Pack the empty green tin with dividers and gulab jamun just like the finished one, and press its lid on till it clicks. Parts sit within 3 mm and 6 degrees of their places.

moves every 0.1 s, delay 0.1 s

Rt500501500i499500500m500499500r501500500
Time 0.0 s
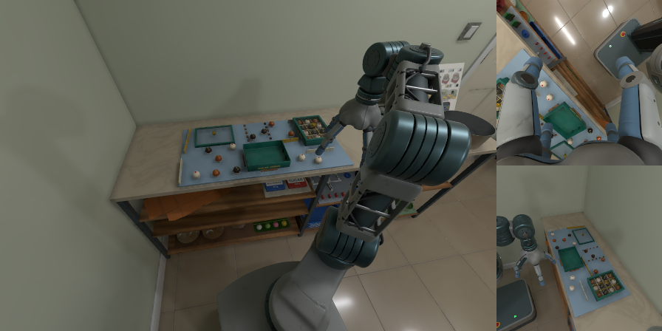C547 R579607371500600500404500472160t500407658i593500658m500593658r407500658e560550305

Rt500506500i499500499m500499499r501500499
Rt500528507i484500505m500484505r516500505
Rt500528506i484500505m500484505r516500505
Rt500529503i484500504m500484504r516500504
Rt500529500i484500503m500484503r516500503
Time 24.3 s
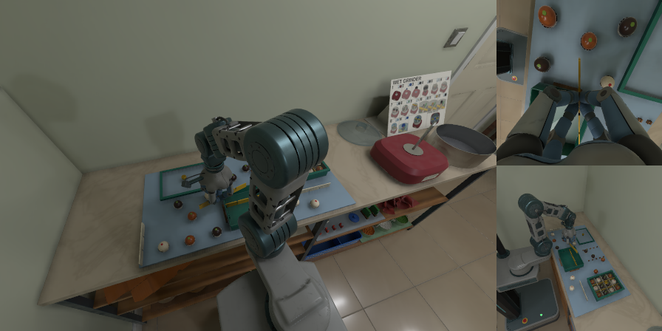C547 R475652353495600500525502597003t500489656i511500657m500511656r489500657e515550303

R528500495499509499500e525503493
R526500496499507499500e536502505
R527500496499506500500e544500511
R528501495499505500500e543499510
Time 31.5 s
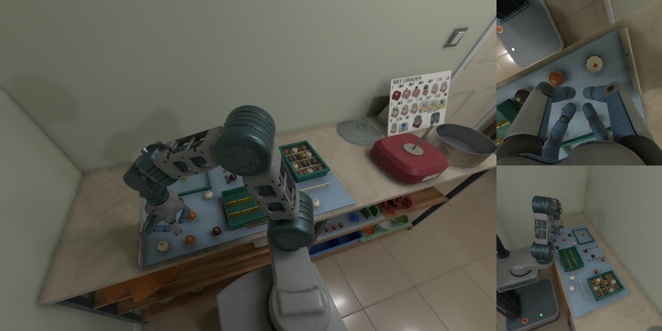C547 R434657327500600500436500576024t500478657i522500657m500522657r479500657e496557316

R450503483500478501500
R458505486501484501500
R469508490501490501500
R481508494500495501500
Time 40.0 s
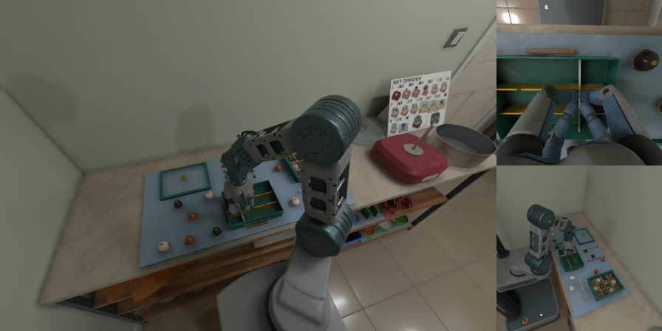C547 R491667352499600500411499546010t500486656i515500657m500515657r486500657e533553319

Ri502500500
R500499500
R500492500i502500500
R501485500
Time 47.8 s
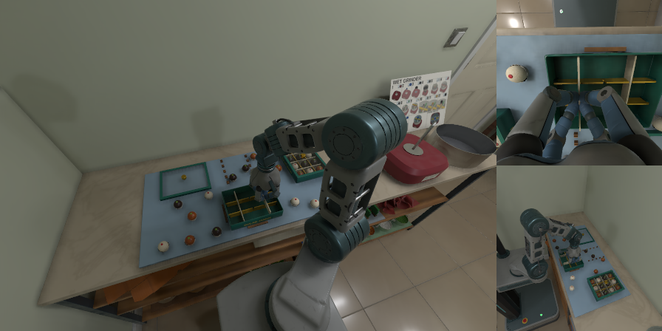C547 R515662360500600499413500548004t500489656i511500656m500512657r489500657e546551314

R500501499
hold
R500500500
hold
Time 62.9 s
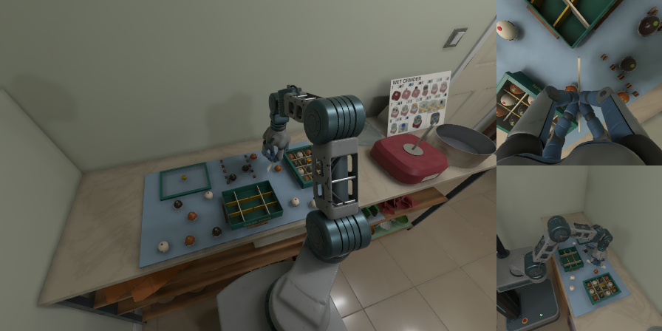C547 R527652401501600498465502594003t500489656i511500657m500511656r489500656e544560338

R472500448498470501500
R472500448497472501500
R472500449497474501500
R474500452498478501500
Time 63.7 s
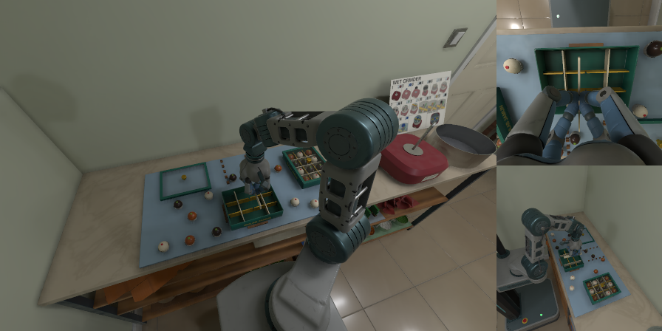C547 R505653360501600495413504548003t500489656i511500657m500511656r489500656e544552315

R497508495
hold
hold
hold
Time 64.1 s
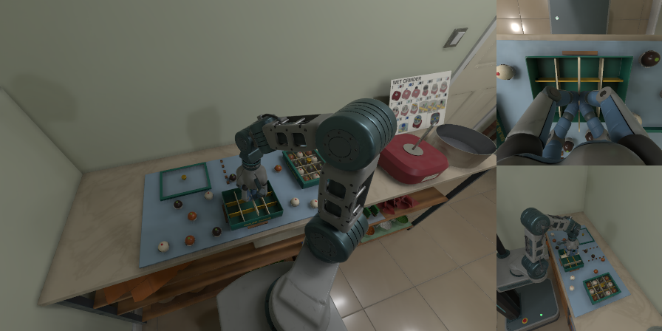C547 R503655356502600495412504547003t500489656i511500657m500511656r489500656e543552315

R500504501
R500508501499500500500
R499508501
R499507502
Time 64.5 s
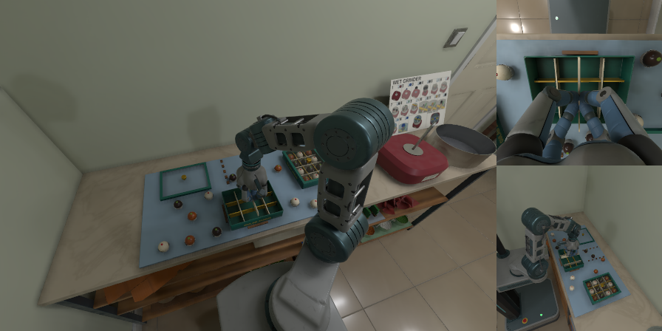C547 R503657356502600494412504547003t500489656i511500657m500511656r489500656e543552316

R500509500502500501500
R500512499504500501500
R500511498504500501500
R501508499503500501500i472499480
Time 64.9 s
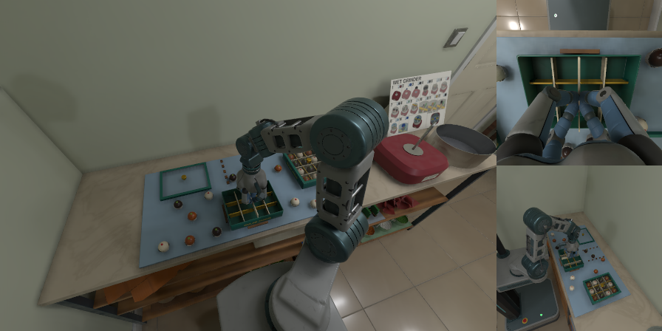C547 R503661357501600496412502547003t500489656i511500657m500511656r489500656e541552317

R501504499502500501500
hold
R500500500
hold
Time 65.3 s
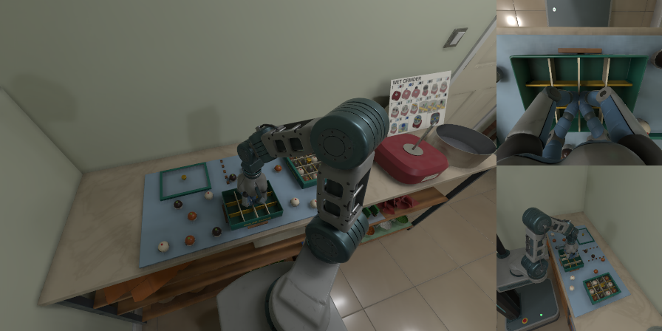C547 R503663356500600500412500547003t500489656i511500657m500511656r489500656e542552316

hold
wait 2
R500502500
R500503499501500500500
R500505499
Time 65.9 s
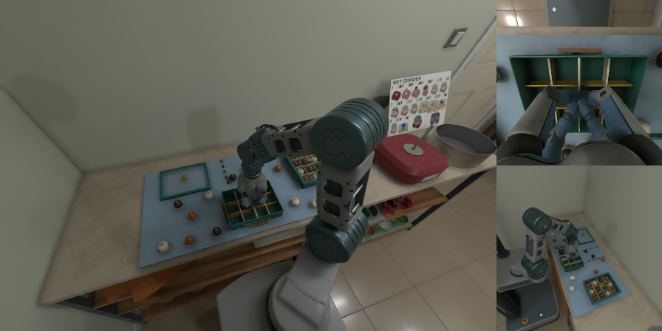C547 R503664356500600500412500547003t500489656i511500657m500511656r489500656e541552316

R500505500
R500506500
R500506500
R500504500
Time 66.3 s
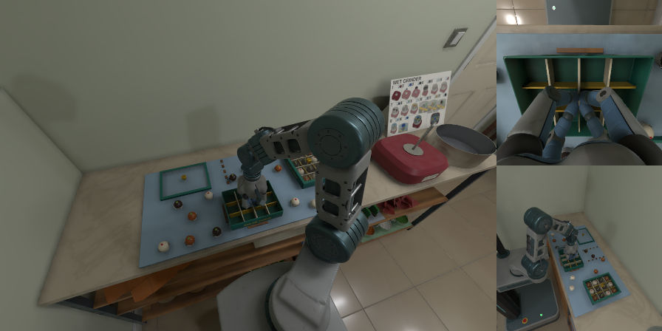C547 R503666356500600500412500547003t500489656i511500657m500511656r489500656e540553317

R500502500
Rt500516491i471499480m501473482
hold
hold
Rt500508496i485500491m500486492r513500493
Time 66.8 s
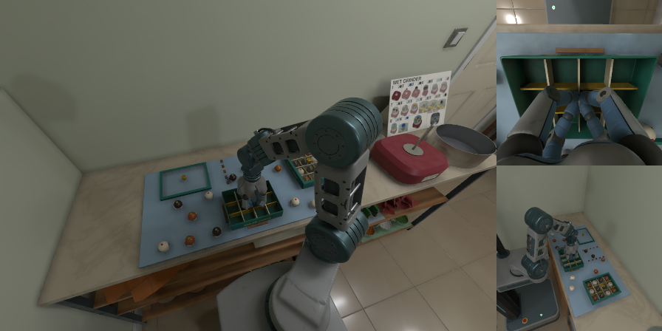C547 R503667356500600500412500547003t500488656i511500657m500511656r488500656e540553318

Rt500500499i501500500m500501500r501500500
Rt500498500i502500500m500502500r498500500
Rt500496500i503500500m500504500r496500500
Ri503500499r496500499
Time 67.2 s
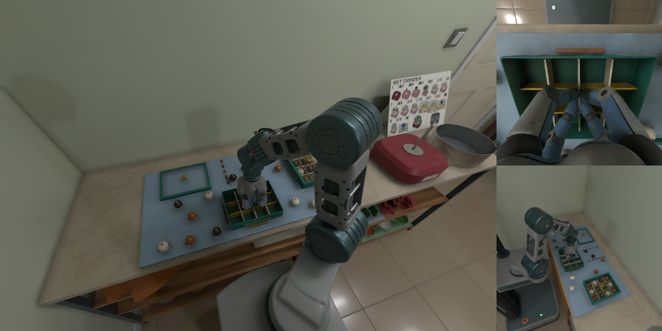C547 R503667356500600500412500547008t500486656i513500657m500513657r486500657e540553318

hold
Rt500499500
Ri502500500m500501500
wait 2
R500494500t500491500i510500500m500510500r490500501
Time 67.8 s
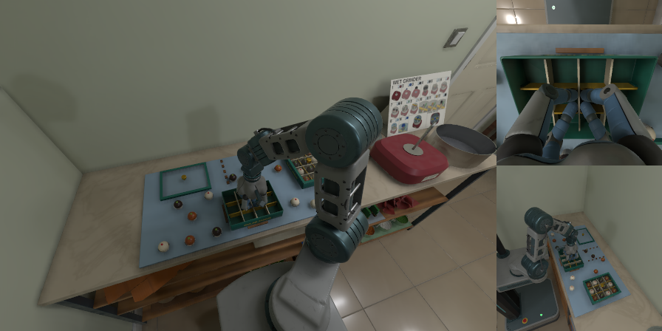C547 R503667356500600500412500547014t500483656i517500657m500516657r483500656e540553318

R500488500t500490501i510500501m500511501
R500484500t500492501r492500501
R498483498t500496501i504500501r495500501
R487484491i502500500m500502500
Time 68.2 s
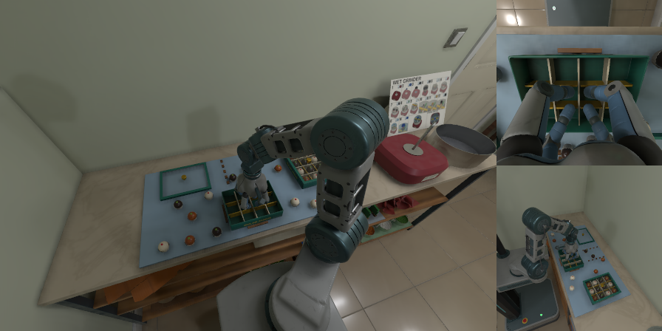C547 R503663356500600500412500547032t500474657i525500657m500525657r475500657e542552316

R473487482
R460492473
R453497468
R451500466e476503503
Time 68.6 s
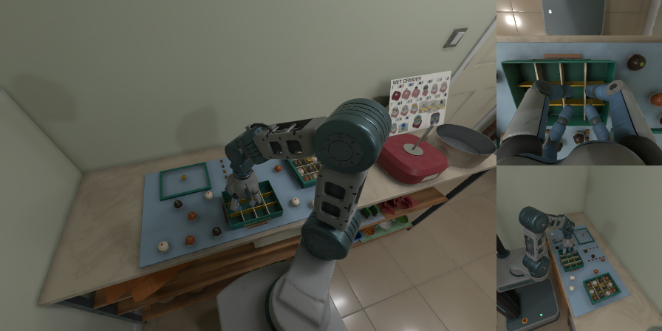C547 R492657349500600501412499547035t500473658i527500657m500527658r473500657e540551313

R450501466e473504502
R451500466e469504502
R451500467e466505501
R453501468
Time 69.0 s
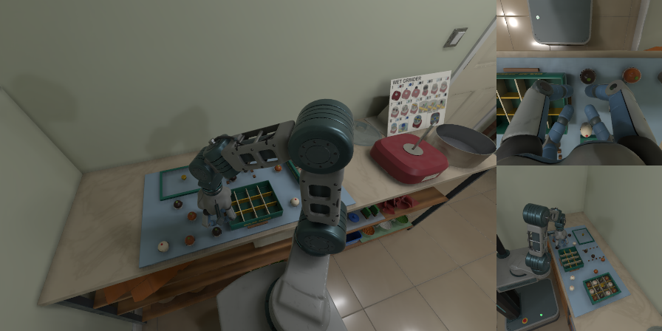C547 R471657335500600501412500547035t500473658i527500657m500527657r473500657e528553314

R458503471
R466505477
R476506484
R486507490
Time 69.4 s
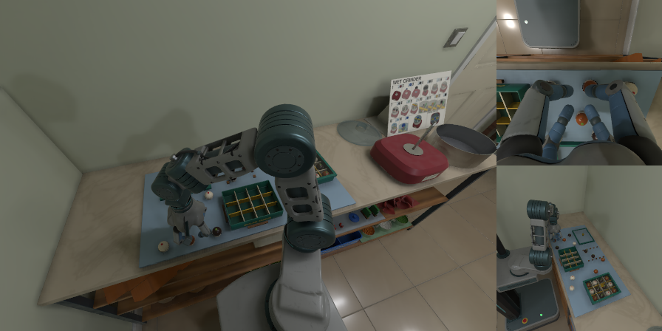C547 R453658323500600501412500547035t500473658i527500657m500527657r473500657e514555314

R492507495
R497504498
hold
hold
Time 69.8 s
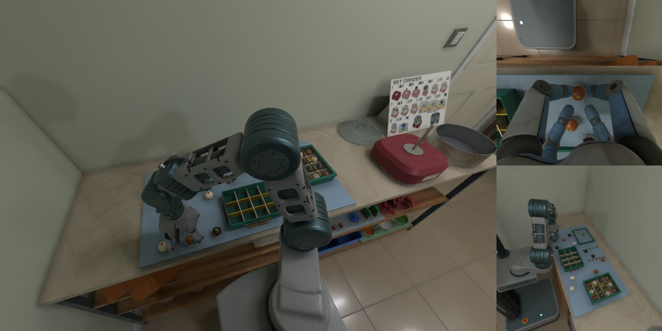C547 R448660320500600500412500547035t500473658i527500657m500527657r473500657e509556313

hold
R501505501
R501509502
R501512502
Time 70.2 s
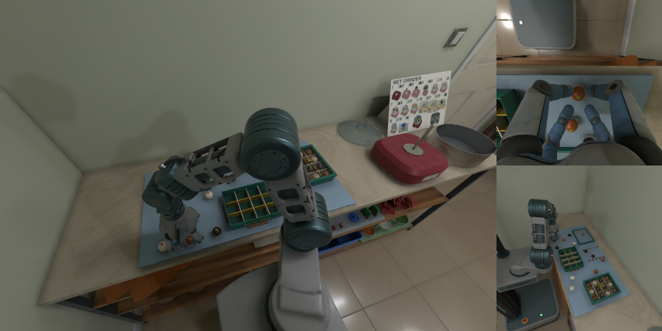C547 R449661320500600500412500547035t500473658i527500657m500527657r473500657e509556313

R501512501
R500509500
R500506500
hold
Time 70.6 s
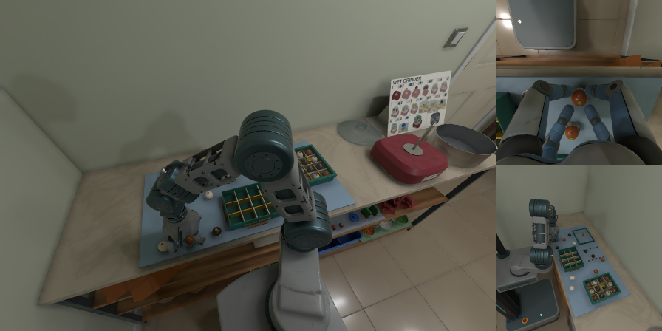C547 R449666320500600500412500547035t500473658i527500657m500527657r473500657e506557314

hold
R500500500
hold
Rt500505500i495500500m500495500r505500500
hold
Rt500505500i495500500m500495500r505500500
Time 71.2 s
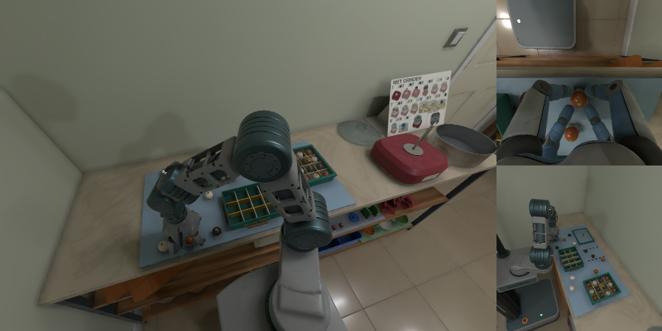C547 R449667320500600500412500547033t500474658i526500657m500526658r473500657e506558314

Rt500501500i499500500m500499500r501500500
Rt500504498i495500498m500494498r505500498
Rm500494497
R500499500
R500495500t500503499i495500498
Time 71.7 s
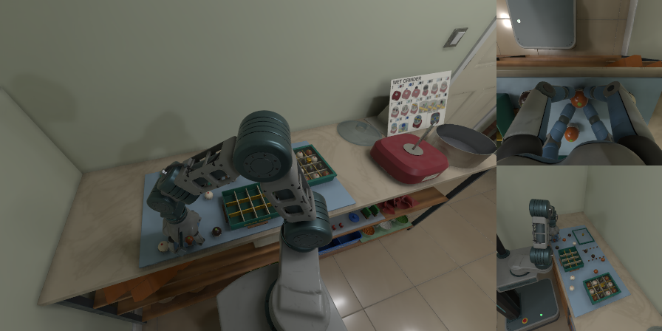C547 R449667320500600500412500547028t500477657i524500658m500524658r477500658e506558314

R500489500
R503481502499500500500
R509474505
R522473512498500501500
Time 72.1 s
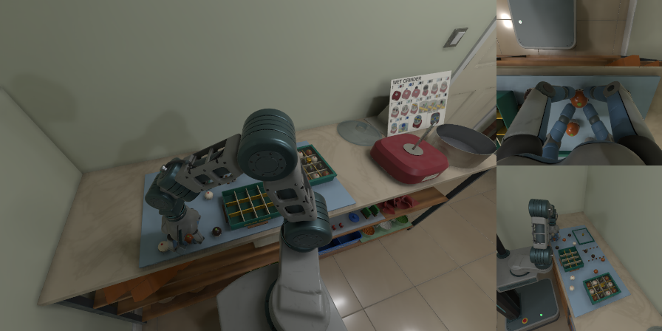C547 R449662320500600500412500547027t500477658i524500658m500524657r477500657e509556314

R535477518497500502500
R546486523496500502500
R551495525496500501500
R553500527497500501500
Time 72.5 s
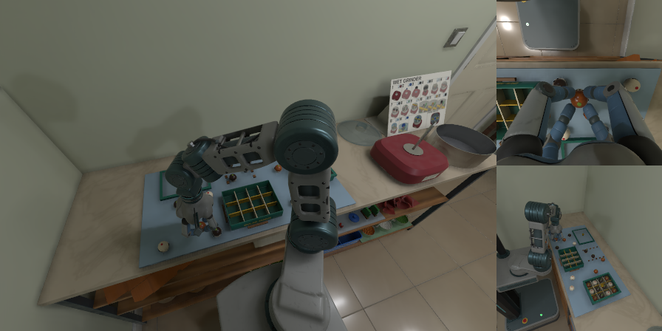C547 R463653327497600496412499547027t500477658i524500658m500524657r477500657e526552314

R553501527497500501500
R546506522
R534513517499500500500
R518518510
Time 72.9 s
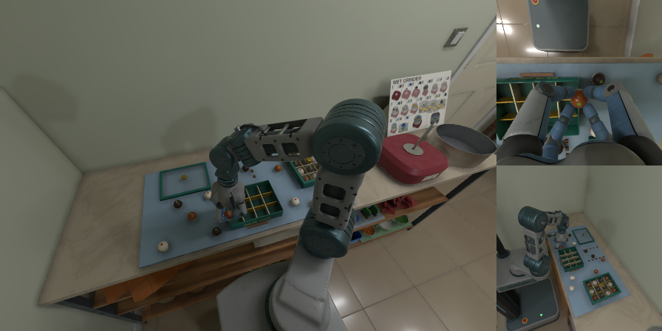C547 R485654338495600492412499547027t500477658i524500658m500523657r477500657e540551312

R506520503
R500516500
R499510500
R500505500
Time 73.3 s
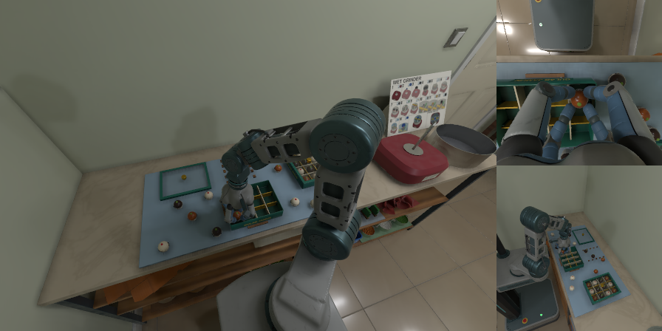C547 R490661340495600491412500547027t500477658i524500658m500523657r477500657e540552314

hold
hold
hold
hold
